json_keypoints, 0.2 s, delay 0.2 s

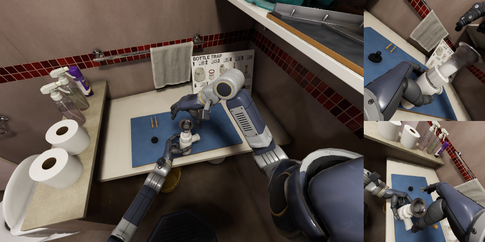R 447 -123 1063, 0 0 -100, 64 76 0, 96, tips 15 -11 123, 24 104 125, 6 104 125, -10 40 66, -22 39 60. L 452 -125 896, 25 -96 -14, -97 -25 0, 51, tips 15 -10 124, 23 -75 125, 6 -76 124, -10 -43 56, -22 -42 51. Base. Head -14 52. Camera 106 -19 1519, 60 -15 -79, -24 -97 0
{"right": {"points": [446.8, -122.9, 1182.9, 409.1, -167.0, 1062.9, 483.9, -78.3, 1062.9], "thumb": [15.1, -11.0, 123.4], "index": [23.7, 103.7, 124.9], "middle": [6.1, 104.1, 125.3], "ring": [-10.1, 40.3, 66.3], "little": [-21.6, 39.1, 59.9]}, "left": {"points": [421.5, -9.6, 912.9, 417.3, -133.6, 896.3, 485.8, -115.7, 896.2], "thumb": [15.2, -9.7, 124.4], "index": [23.0, -75.1, 125.3], "middle": [6.0, -76.0, 124.4], "ring": [-10.2, -42.8, 55.6], "little": [-22.1, -42.0, 50.8]}, "base": [0.0, 0.0, 0.000], "head": [-0.246, 0.908]}

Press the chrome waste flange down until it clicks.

{"right": {"points": [447.8, -123.4, 1158.2, 416.4, -159.9, 1038.1, 478.7, -86.0, 1038.3], "thumb": [15.4, 4.9, 125.3], "index": [23.6, 90.7, 126.3], "middle": [6.0, 91.0, 125.4], "ring": [-10.1, 40.3, 65.3], "little": [-20.9, 39.1, 58.8]}, "left": {"points": [421.6, -9.8, 912.8, 424.6, -131.8, 896.1, 478.7, -117.7, 896.0], "thumb": [17.8, -47.6, 115.4], "index": [21.8, -56.3, 120.6], "middle": [5.6, -57.9, 118.4], "ring": [-10.4, -43.0, 55.3], "little": [-21.7, -42.1, 51.0]}, "base": [0.1, 0.2, 0.000], "head": [-0.243, 0.908]}
